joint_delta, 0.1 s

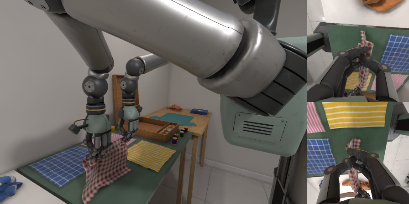R joints 113 2 -114 91 -65 23 -1, 500 41 166, -2 1 -100, -100 -1 2, 0, tips 0 -12 141, 23 -16 138, 0 2 147, -23 -9 142. L joints 118 39 -123 112 -69 16 -21, 493 221 166, -2 0 -100, 100 1 -2, 0, tips 0 10 141, 23 15 138, 0 -4 148, -23 8 143. Torso joints 732. Base. Camera 114 557 437, 45 -88 -16, -88 -47 5

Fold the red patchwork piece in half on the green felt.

R483489479457507500473500t500520488i500500500m500480490r500492495 L476484492454511493477500t500479487i500500500m500522489r500508495 B500500500
